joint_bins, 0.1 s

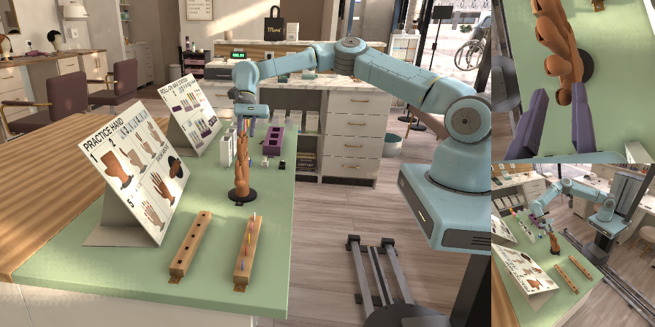R joints 48 72 70 72 -53 82 74, 662 -81 194, 0 60 -80, 100 0 0, 26. Torso joints 560. Base. Camera 495 876 514, 14 -91 -40, -99 -16 0

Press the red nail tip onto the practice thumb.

127 124 132 129 128 130 132 94 126 128 128 128
